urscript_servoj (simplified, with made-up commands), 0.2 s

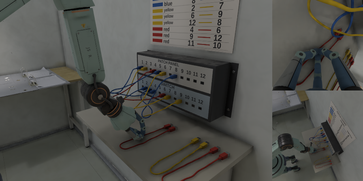R joints 0 41 126 6 -32 59, 511 -18 15, 62 -6 -78, 30 -90 31, 0, tips 0 -4 146, 4 5 147, -6 4 146. Torso joints 284. Base. Camera 126 -531 414, 55 76 -34, 80 -59 -3
servoj([0.0044, 0.7114, 2.1948, 0.1127, -0.5642, 1.0243])
rq_move(255)
set_thumb([0.000, -0.004, 0.146])
set_index([0.004, 0.005, 0.147])
set_middle([-0.006, 0.004, 0.146])
set_torso([0.284])
set_base([0.000, 0.000, 0.0000])

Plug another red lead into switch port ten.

servoj([0.0058, 0.7156, 2.1955, 0.1104, -0.5673, 1.0253])
rq_move(232)
set_thumb([0.000, 0.010, 0.138])
set_index([-0.015, -0.009, 0.133])
set_middle([0.011, -0.006, 0.135])
set_base([0.000, 0.000, 0.0001])
